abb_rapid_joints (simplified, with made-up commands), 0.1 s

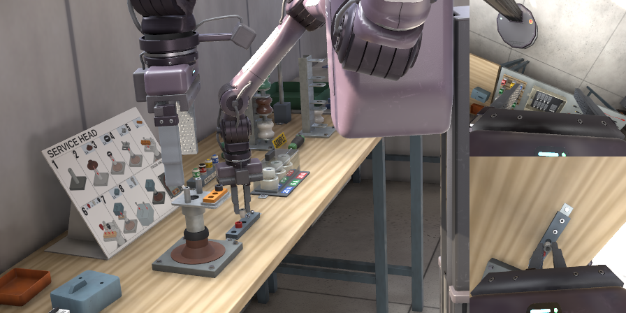R joints 75 74 -122 82 -43 2 -6, 364 -503 873, 0 0 -100, -96 -27 0, 17. L joints 17 134 -10 117 -77 42 111, 331 439 1307, 0 0 -100, 0 100 0, 110. Torso joints 901. Base. Camera 168 1335 1590, 10 -95 -30, -99 -8 -8
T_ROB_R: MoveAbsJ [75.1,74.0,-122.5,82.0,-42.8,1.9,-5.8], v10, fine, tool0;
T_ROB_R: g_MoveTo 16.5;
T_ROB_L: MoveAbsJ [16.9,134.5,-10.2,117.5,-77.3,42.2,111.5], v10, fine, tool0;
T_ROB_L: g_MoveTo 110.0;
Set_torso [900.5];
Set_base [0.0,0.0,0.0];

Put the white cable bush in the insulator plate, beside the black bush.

T_ROB_R: MoveAbsJ [81.6,80.6,-118.3,90.9,-53.2,-1.7,-1.0], v400, fine, tool0;
T_ROB_R: g_MoveTo 0.0;
T_ROB_L: MoveAbsJ [17.0,134.4,-10.3,117.5,-77.3,42.2,111.4], v10, fine, tool0;
Set_base [0.0,-0.1,0.0];
